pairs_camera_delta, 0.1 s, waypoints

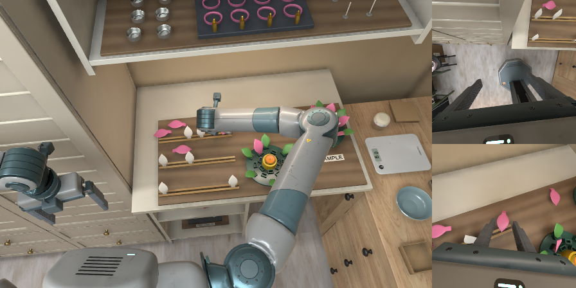R 35 -74 1260, 24 1 97, 92 33 -23, 50. L -364 179 837, 4 50 86, 96 -24 10, 128. Base. Camera 1120, -4 -50 -86

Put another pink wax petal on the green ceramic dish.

R: position x=+1 y=+0 z=+13 rotation rx=+0.1 ry=-0.1 rz=-0.1 | L: position x=-1 y=+0 z=+1 | base forward=-1 left=+0 turn_left=+0.0
